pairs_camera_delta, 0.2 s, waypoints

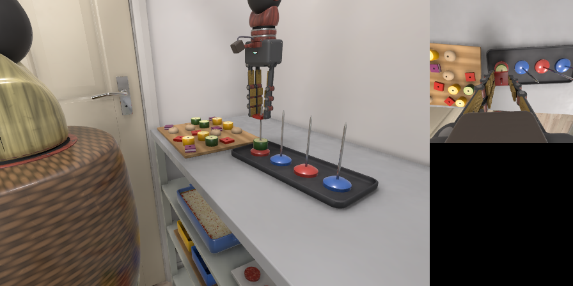R 129 -92 678, 4 94 34, 54 27 -80, 33. Camera 279, -3 -94 -33

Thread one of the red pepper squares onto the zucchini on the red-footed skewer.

position x=+2 y=+44 z=+16 rotation rx=+0.2 ry=-0.5 rz=-0.4 grip=+12
